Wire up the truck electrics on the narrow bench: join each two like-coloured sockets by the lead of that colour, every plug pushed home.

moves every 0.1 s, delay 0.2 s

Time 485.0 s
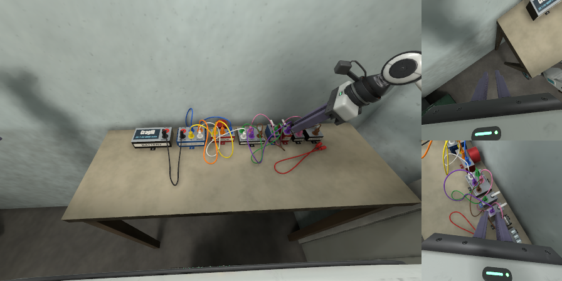C549 R577596345463589525555499583020e634538259 L362578311507598516592500462021e366533229 E498550

R508483489490486480500
R511492484490486479500
R514500481491486479500
R514504480493486478500
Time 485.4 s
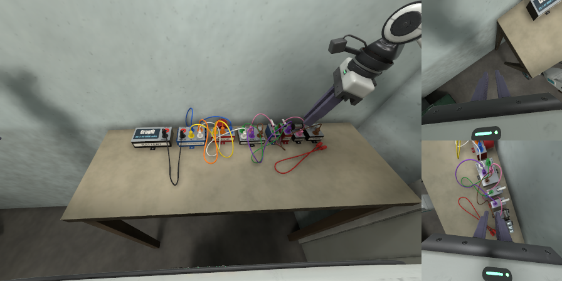C549 R581587340484598508539499592020e628531269 L362577311507599516593500462021e366533229 E498550

R514507480494486478500
R514508482495486478500
R515510485497486477500
R517512489498486477500
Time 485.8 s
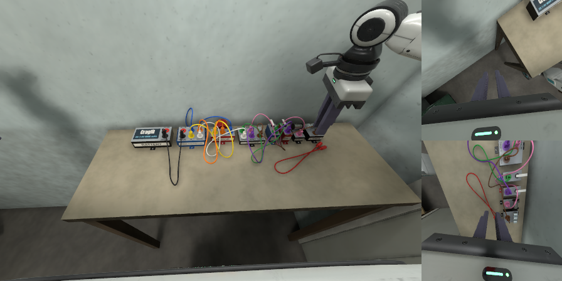C549 R587589331517599498518499598020e624528275 L362577311507598516592500462021e366533229 E498550

R517513495498486478500e490497511
R518514503499486478500e487492513
R517514510502486477500e485496515
R515514513503486478500e485502515
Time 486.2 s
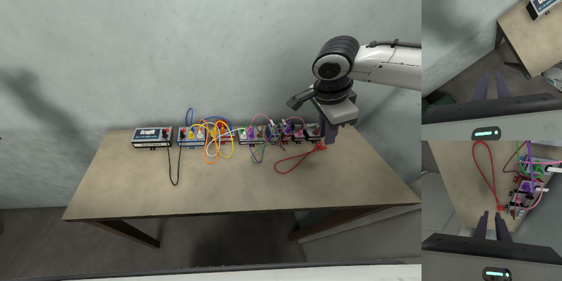C549 R594594328550587503496500600020e620528279 L362577311507599516592500462021e366533229 E498550

R513516513504486478500
R512518512505486478500
R510518509505488482500
R507517505504491488500
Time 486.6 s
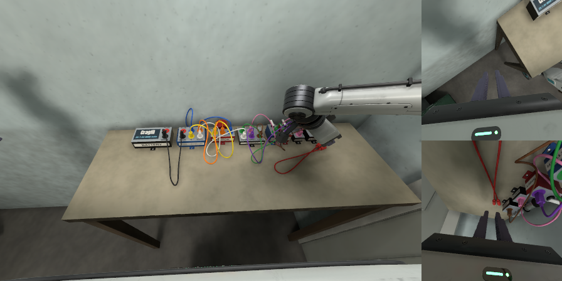C549 R601601333574564520474500597020e613528286 L362578311507599516593500462021e366533229 E498550

R504513503503495493500
R502506501
hold
hold
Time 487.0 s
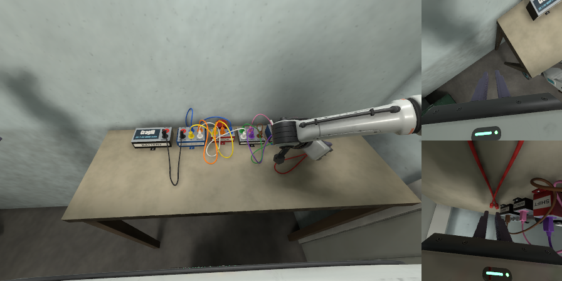C549 R604608336581550532463500593020e608534290 L362578311507599516592500462021e366533229 E498550

hold
R503504490
R505508481
R504509485
